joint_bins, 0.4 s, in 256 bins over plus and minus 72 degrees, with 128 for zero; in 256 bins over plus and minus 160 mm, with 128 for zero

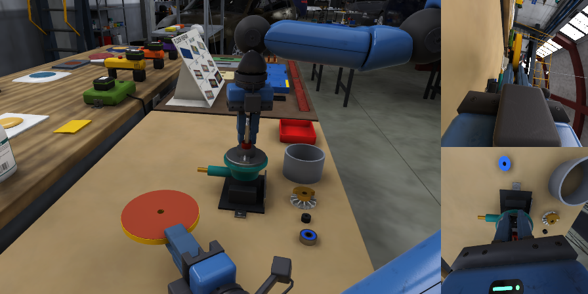R joints -15 17 79 0 -95 -103, 524 -97 121, 0 0 -100, -88 -47 0, 17. L joints 29 9 39 107 -72 -45, 523 230 95, 80 -59 0, 0 0 100, 10. Torso joints 845. Base. Camera 336 523 416, 34 -83 -44, -92 -39 1

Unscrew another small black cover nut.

128 129 126 128 128 87 86 128 128 128 128 128 128 0 128 128 128 128
